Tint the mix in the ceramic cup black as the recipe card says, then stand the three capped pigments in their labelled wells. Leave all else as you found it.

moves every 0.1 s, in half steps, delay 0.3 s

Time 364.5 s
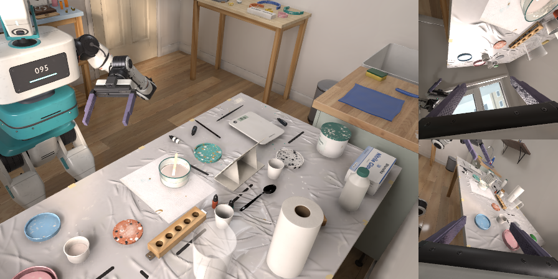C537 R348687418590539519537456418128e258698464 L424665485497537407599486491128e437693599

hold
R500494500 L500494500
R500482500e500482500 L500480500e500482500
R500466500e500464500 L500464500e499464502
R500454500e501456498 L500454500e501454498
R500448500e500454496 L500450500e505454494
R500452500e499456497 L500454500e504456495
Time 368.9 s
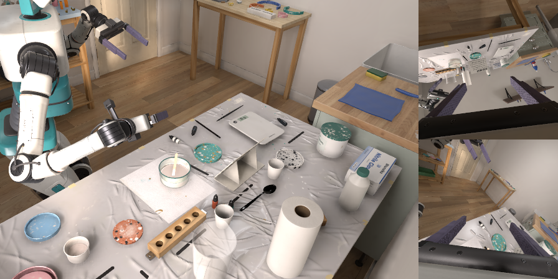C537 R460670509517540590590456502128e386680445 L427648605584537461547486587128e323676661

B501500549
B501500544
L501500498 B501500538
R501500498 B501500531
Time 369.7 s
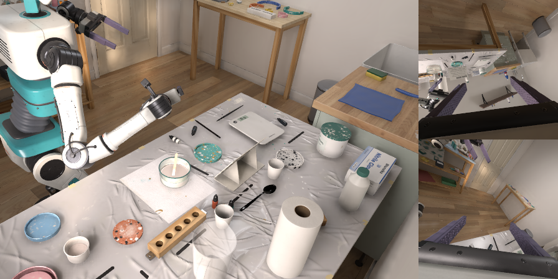C537 R465670546491540591586456528128e411680462 L407648628592537487520486597128e293676653

B506500501
R502500501 B515500500
B526500500
B536500500
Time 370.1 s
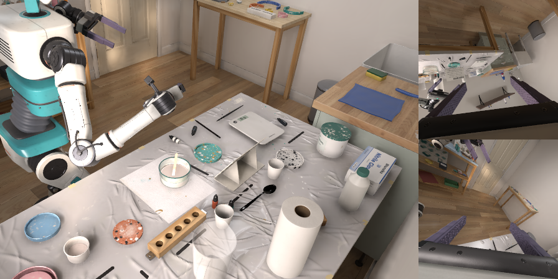C537 R465670550488539591585456530128e413680464 L405648630592537489517486597128e292676653

B544500500
B551500499
B557500499
B562500500
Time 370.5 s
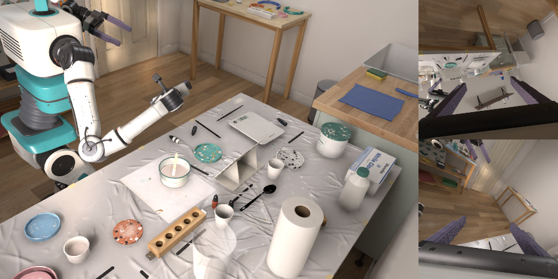C537 R474670559488539591585456530128e423680475 L413648639592537489517486597128e302676664

B565500500
B566500500
B566500500
B564500500
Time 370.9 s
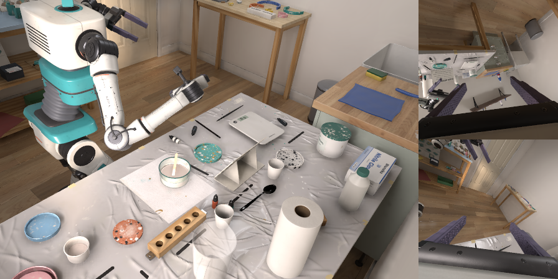C537 R492670578489539591585456530128e442680495 L431648659592537489517486597128e321676684

B560500499
B555500499
L498498499 B549500500
B541500500
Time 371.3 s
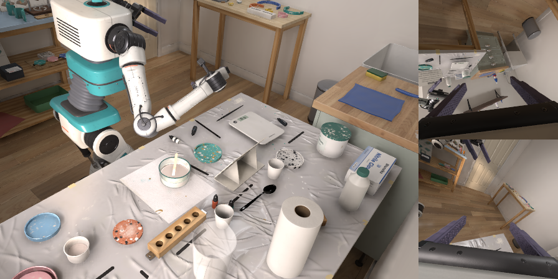C537 R512670599488540591585456530128e461680516 L451648680592538489517486597128e341676705

B532500500
B523500500
B513500500
B505500498
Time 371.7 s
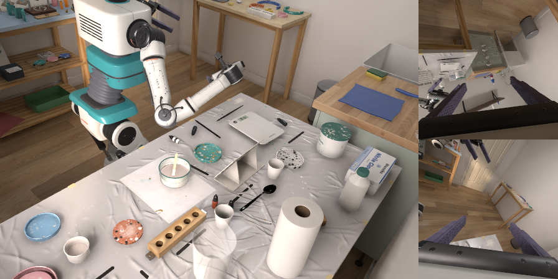C537 R526670615489540591585456530128e474680529 L466648695592538489518486597128e354676719

B504500488
B510500473
B517500458
R503502499 L504502500 B522499446
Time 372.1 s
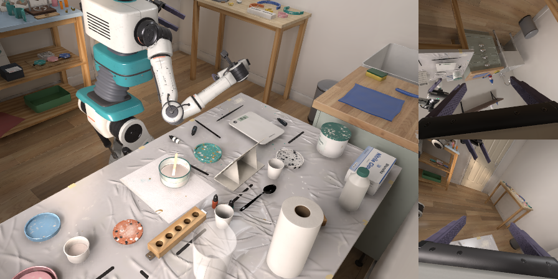C537 R529670617489539591585456529128e476680531 L469648698592537488518486597128e358676723

B525498437
B527498432
R500500500 B527499431
B526499434
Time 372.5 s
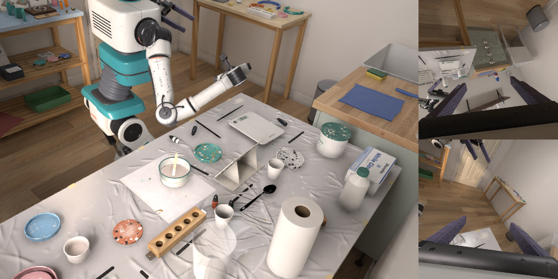C537 R534670604502540592588456517128e468680527 L486648693589537476532486594128e382676734

B523499441
B519499450
B514499463
B508499478
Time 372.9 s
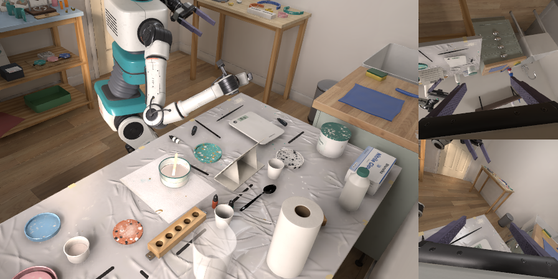C537 R538670585521539589590456498128e458680523 L510648682582537458550486585128e416676743

L499500502
R501500503
hold
L499500502
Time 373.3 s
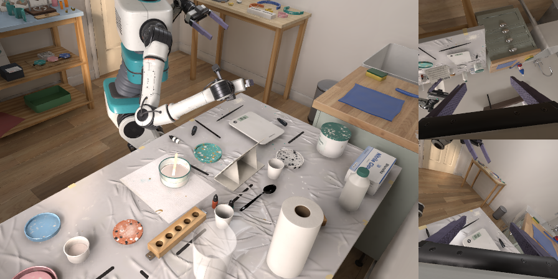C537 R539670575530539587589456489128e453680521 L520648674578538450559486580128e429676744

hold
hold
R518510508489500499460
R538522518477500498460
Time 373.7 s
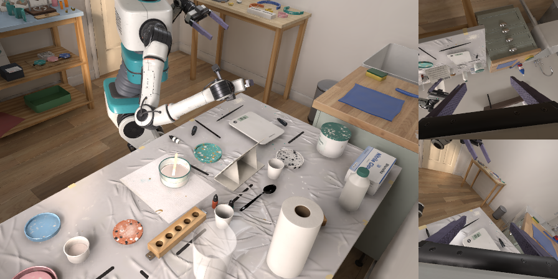C537 R539670576529539587589456490128e454680521 L519648675578537450558486580128e428676745

R557530524467500496460
R566536528460498495500
R570540530456498495460
R569538528456498495460
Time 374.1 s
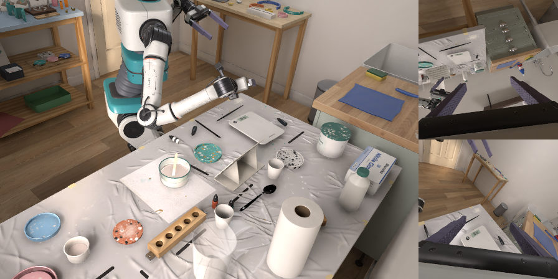C537 R544673579530549582589455495122e461676517 L519648675578537450558486580128e428676745

R561532522464498497465
R549528518470498497500
R545526517472498498500
R542524513474498499500e563466516
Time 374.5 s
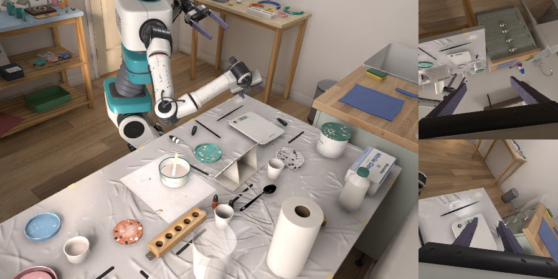C537 R559681585529572563587453513039e480659510 L519648675578537450558486580128e428676745

R541522510476498500500e559504534
R540522514478498501500e559520545
R543524516476496500500e562526557
R552532520467494500500
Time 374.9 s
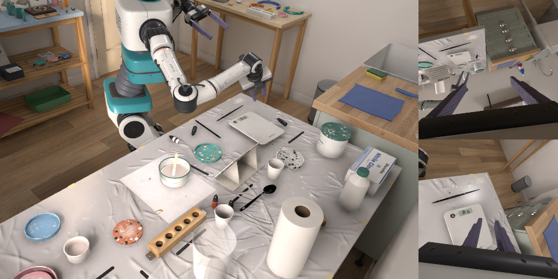C537 R569687588528584547587457524036e494651514 L519648675578537450558486580128e428676745

R562538522459494503500
R566540524456492504500
R567542522458492505500
R564546519457492507500
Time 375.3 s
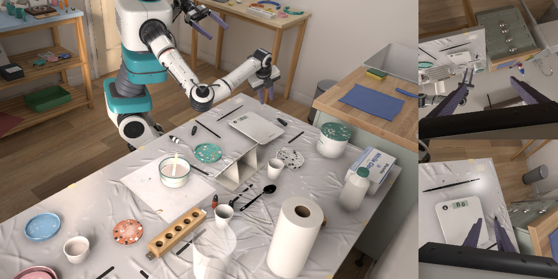C537 R580694592525592528586465537036e511656531 L519648675578537450558486580128e428676745

R559548514459492507500
R550546510464492506500
R538540504471492504500
R522532499479494503500
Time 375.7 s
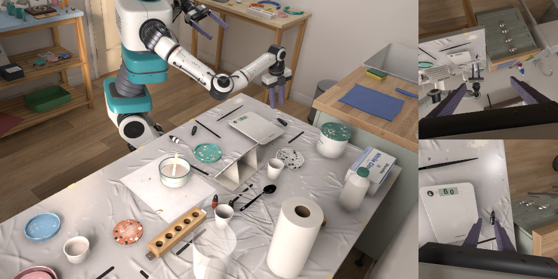C537 R594703596518598499585485551036e525653556 L519648675578538450558486580128e428676745

R512524497488498503500
R505514498496500500500
hold
hold
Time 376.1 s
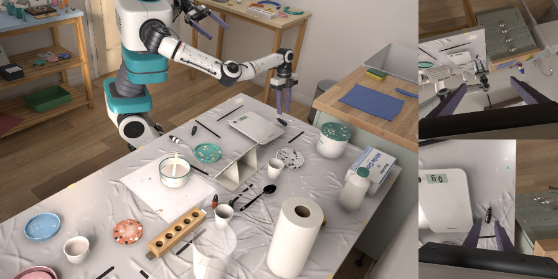C537 R601711597514597480583500556036e529650570 L519648675578537450558486580128e428676745

hold
hold
hold
hold
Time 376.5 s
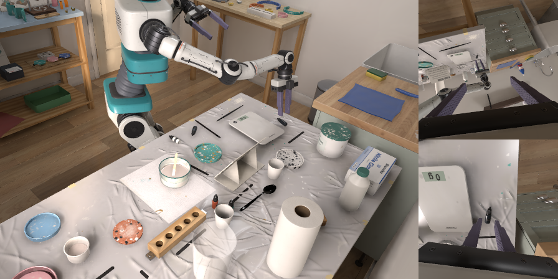C537 R602712597515597479583500556036e529650570 L519648675578537450558486580128e428676745

R501510498
R502522496
R503532495
R505534494
R505532494
R503526493
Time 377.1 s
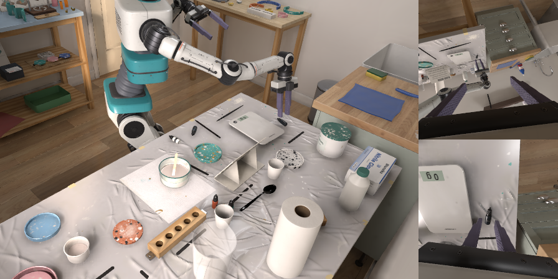C537 R602715596514597479583500556036e529652571 L519648675578537450558486580128e428676745

R503520495
R502514496
hold
hold
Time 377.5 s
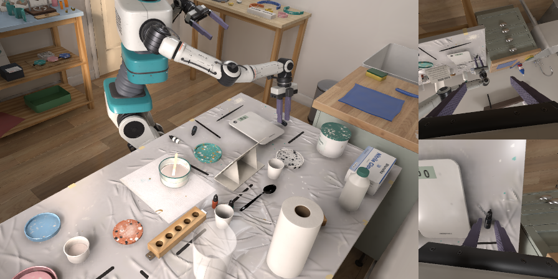C537 R603722595514597479583500556036e528653572 L519648675578537450558486580128e428676745

R500500500500500500464
R500500500
hold
hold
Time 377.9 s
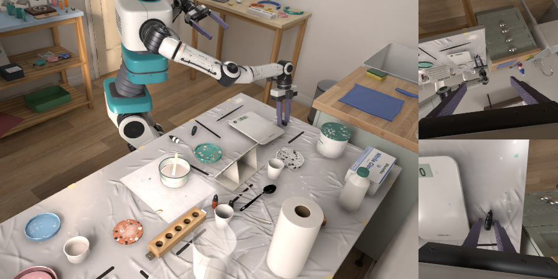C537 R603723594514597479583500556036e528653572 L519648675578537450558486580128e428676745

hold
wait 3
R500478500 L520514485513510491460
R499456502 L541528468526522481460
R489440510506500505500 L558538452537532473460
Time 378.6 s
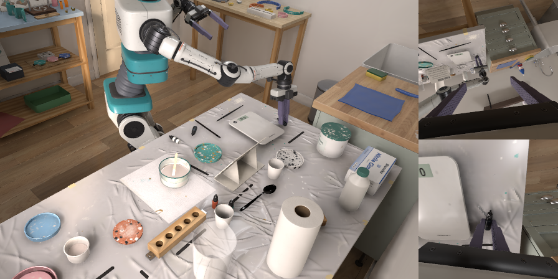C537 R603723594514597479583500556019e528653572 L519648675578537450558486580128e428676745

R475434521515500511500e503486484 L568546443544538467500
R463432531518502513500 L574550440546540462500
R450436541518502513500 L574550440545540459460
R445438547520502514500 L572550439544540458460
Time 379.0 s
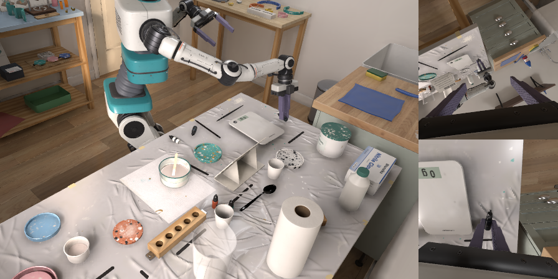C537 R601713596513598482583500556019e529650568 L529654667574537444567460562124e436676742

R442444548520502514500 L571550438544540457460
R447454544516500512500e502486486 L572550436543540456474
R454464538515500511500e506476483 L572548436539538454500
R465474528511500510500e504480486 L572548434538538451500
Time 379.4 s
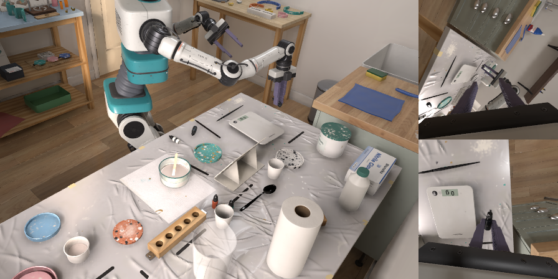C537 R591698605504600497584499555019e529649564 L546666653566536435562424521042e448674736

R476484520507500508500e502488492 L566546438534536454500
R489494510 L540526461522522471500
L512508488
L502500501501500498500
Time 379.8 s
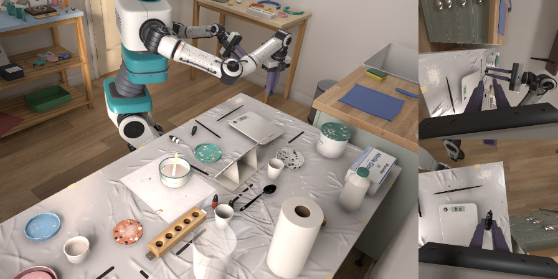C537 R582691613497600506583499555001e529645561 L561676639558535426531407481026e462670726

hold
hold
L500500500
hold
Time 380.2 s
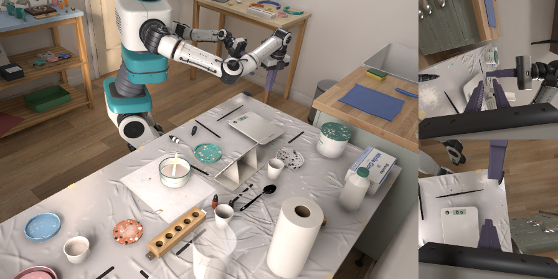C537 R581690614496600507584500555000e529645561 L565679636556535425522406473026e464670725

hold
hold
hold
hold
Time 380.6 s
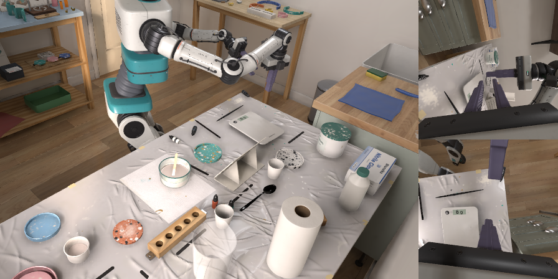C537 R581691614496600507584500555000e529645561 L565679636556535425522406473026e464670725

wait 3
R490504522498500499536e503492503 L483500523
R481510546498502499500e505490513 L465500548
R471514568498504499500e506490525 L450500569
R466518579496504498500 L441500580
R463522584496504498500 L436500585
R463526584 L434502586
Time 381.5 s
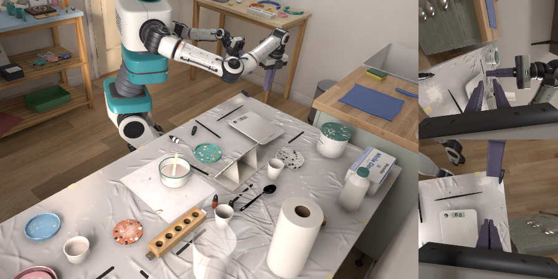C537 R578692620496600506584500554023e530643564 L560678643557535425522406473026e456671733

R464528582498502499500 L436500585
R465530581497504497500 L436500585
R467534582497504497500 L435500587
R469540576496504498500 L436500585
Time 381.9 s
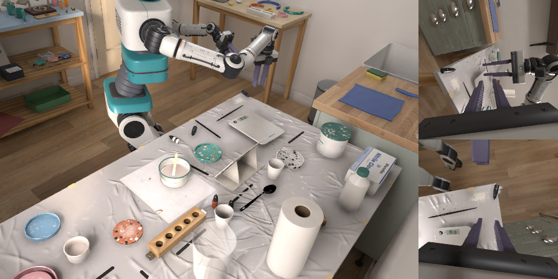C537 R570697639497600504585500552036e531645577 L545679662557535425522406473026e439669746

R473542563 L443500575
R481542546499502497500 L453500562
R487538527499502497500 L468500545
R494530513 L478500529
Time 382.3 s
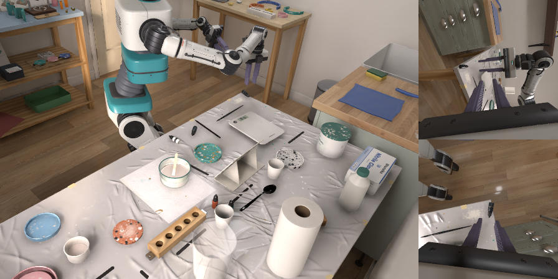C537 R563705656499600501587501549036e528648591 L532679681557535425522406473026e420665754

R498516504 L489502515
hold
L500500500
hold
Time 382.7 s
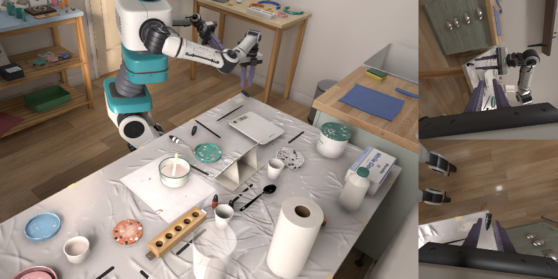C537 R560713661500600500588500548036e527650594 L525678690557535425522406473026e413663756

hold
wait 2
R500510500
R500522500
R500532500
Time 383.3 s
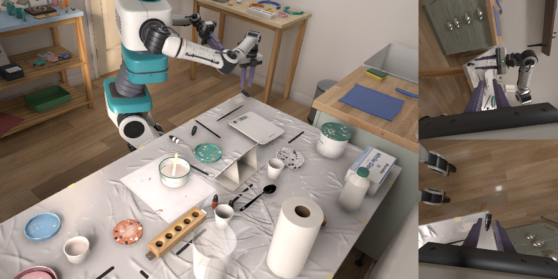C537 R560713661500600500587500548036e527650594 L525678690556535425522406473026e414663756

R500536500
R500534500
R500528500
R500520500
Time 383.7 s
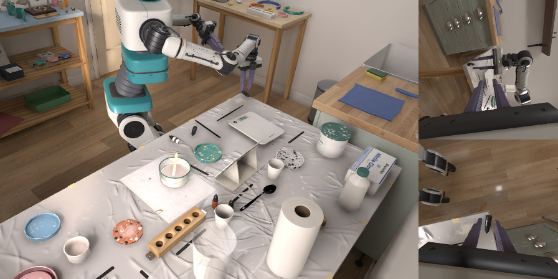C537 R560719661500600500587500548036e526653595 L525679690556535425522406473026e414663756

R500514500
hold
R500502500
R500500500500500500493
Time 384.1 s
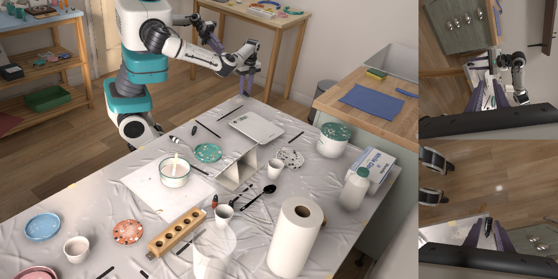C537 R560724661500600500587500548036e525654595 L525678690556535425522406473026e414663756

hold
hold
R500500500500500500493
hold
R500500500500500500493
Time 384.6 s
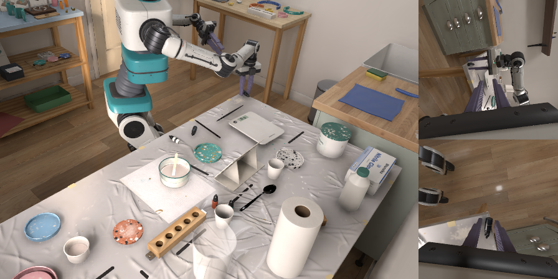C537 R560724661500600500587500549029e525654595 L525679690556535425522406473026e414663756

hold
R500500500500500500493
hold
hold
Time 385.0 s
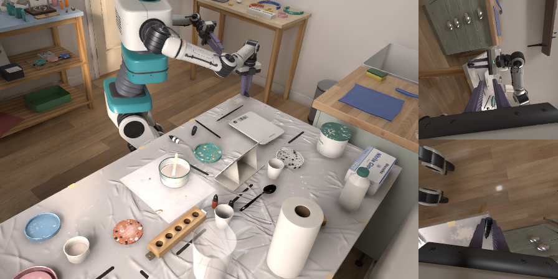C537 R560724661500600500587500549019e525654595 L525679690556535425522406473026e414663756

R500478500500500500504
R500458500500506500500
R501456498504534500500e505498485
R501464494511564501500 L502500496
R500470485513578501500 L515502476503504499500
R499472479514582504500 L531504453505508498500
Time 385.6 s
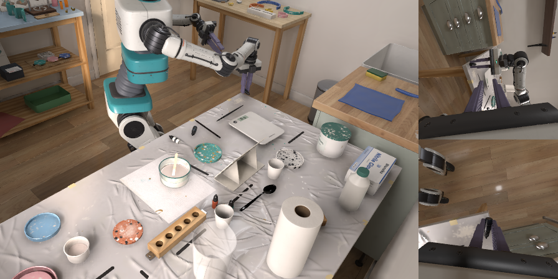C537 R560719661500600501590500544019e526653593 L525679690556535425522406473026e414663756

R499474478514584509500 L546506433506510496500
R499476473513586510500 L553508419506512496500
R497478472513586510500e491526458 L556510413508514497500
R498480471514584513500 L555512411508514497500
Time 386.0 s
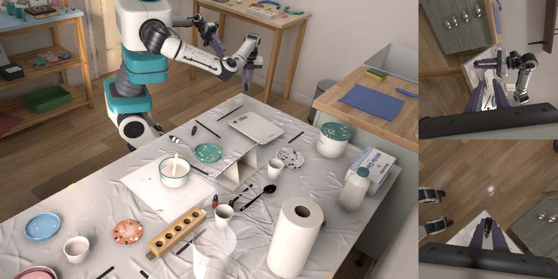C537 R560712658502599510599500485019e526657583 L530679683554536424520407470026e424667753

R498480471515584516500 L553514410508514497500
R498480471514584517500 L551518414508514497500
R498482471515582520500 L544518424506512496500
R499484469515582520500 L537518435504508495500
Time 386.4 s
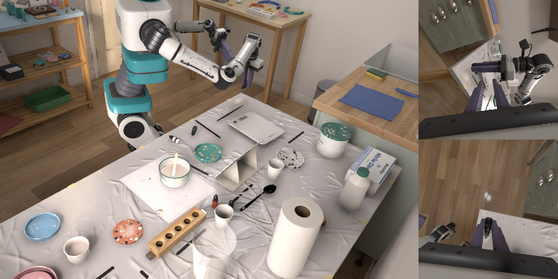C537 R560707652503598520569513429019e524662573 L542682663546539420514408463026e445670742

R499484469516582523500e477528469 L526516455503506497500
R499484469517582525500 L515512472503504499500
R499486469515580529500 L507508485
R497486468514578531500
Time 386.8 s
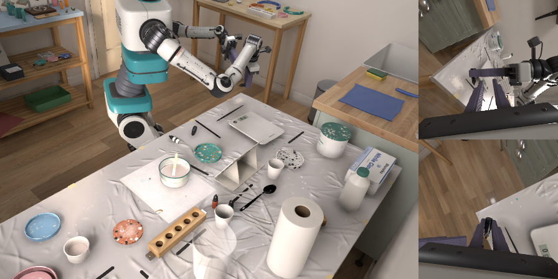C537 R560703645504595530510529405019e520668565 L551686647539541418508409459026e457670732

R497484468516578532500
R499486469516576532500
R499488473514568531500
R499490478512556527500e487504472
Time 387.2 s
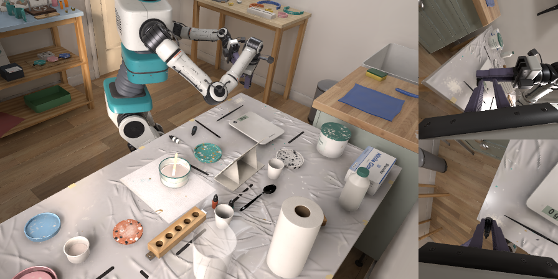C537 R559699638505592539448536423019e514673558 L552687644538542418507410458026e459670730

R499494482509540519500e492498474
R499496488505526513500
R498498495503514508500
hold
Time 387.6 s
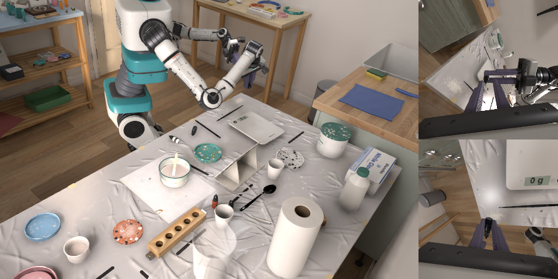C537 R559696632506589546412527461019e511675553 L552687644538542418507410458026e459671730

hold
hold
B500500496
B500500488
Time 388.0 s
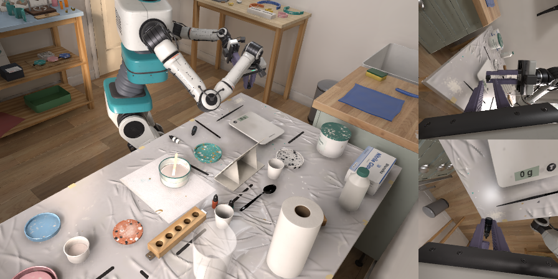C537 R559696631506588547408523469019e510675552 L552687644538542418507410458026e459671730

R501500498 B500500479
B500500470
R501500498 L501500498 B500500462
B500500455
L499500497 B500500448
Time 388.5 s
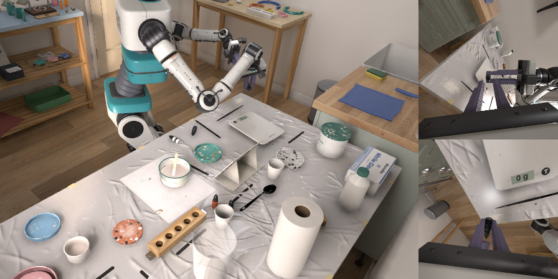C537 R559696624508588547406523473019e505675547 L553687638535542416505410457026e465671728

R499500497 B500500442
B500500436
B500500431
B500500427
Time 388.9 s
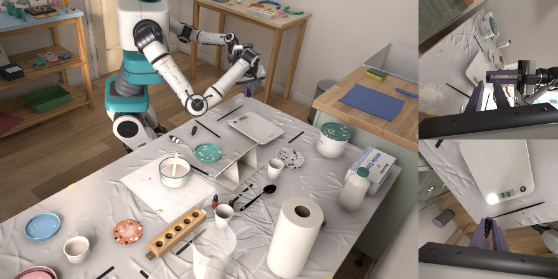C537 R557696604515588545403523488019e491675535 L553687618522542412499410457026e480671720

B500500424
B500500422
B500500420
B500500420
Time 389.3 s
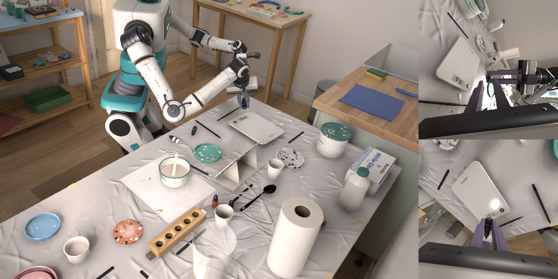C537 R549696575525588541403523509019e469675522 L548687590502542409490410458026e499671705

B500500420
B500500422
B500500425
B500500428
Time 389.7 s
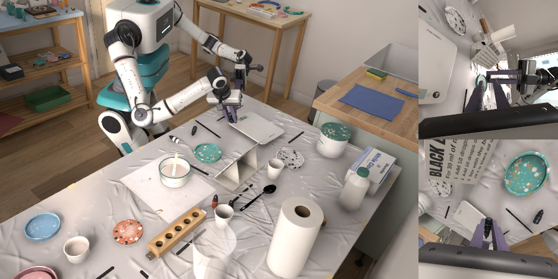C537 R532696546534588534408523532019e441675513 L535687561480542411480410462026e516671683

L500498500 B500500432
B500500437
L500500500 B500500444
B500500450
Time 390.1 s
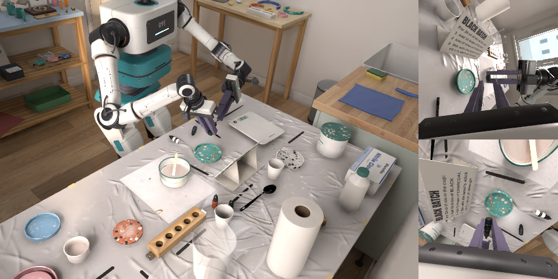C537 R510696523541588525418523553019e415675512 L516687536460542419472410468026e526670661

B500500457
R502500501 L502500501 B500500464
B500500473
B500500481
